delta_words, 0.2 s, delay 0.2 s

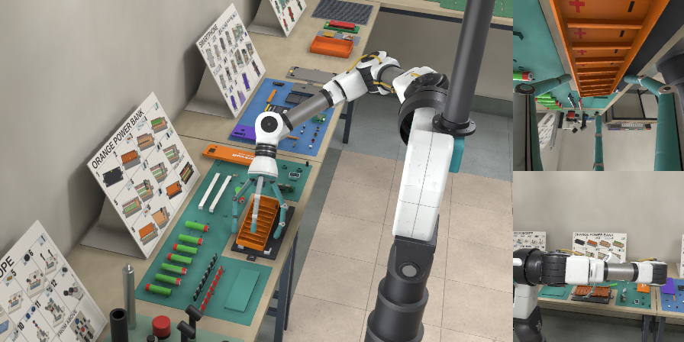R 65 1187 1516, -9 72 -69, 81 -35 -48, 113, tips 0 -67 200, 54 33 199, -51 30 199. Base. Camera 1227, 3 55 84, 100 -6 0

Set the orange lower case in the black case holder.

R right 1 down 2 away 3 tipaway 9 tipright 2 open 20t500495500i514506499m492504500 B500500500
